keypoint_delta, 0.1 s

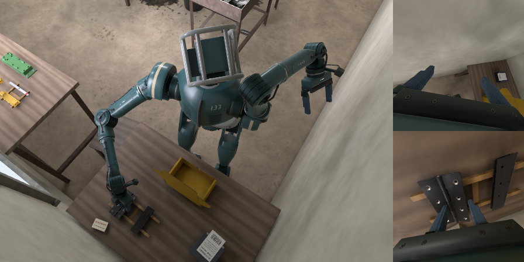R -389 1394 258, -3 94 -33, 80 -18 -58, 46. L 449 937 555, 24 76 -60, -83 -16 -53, 110. Base. Camera 2227, -2 90 43, 100 2 0

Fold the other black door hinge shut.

R510503493474499519494508505 L500500499 B500500500
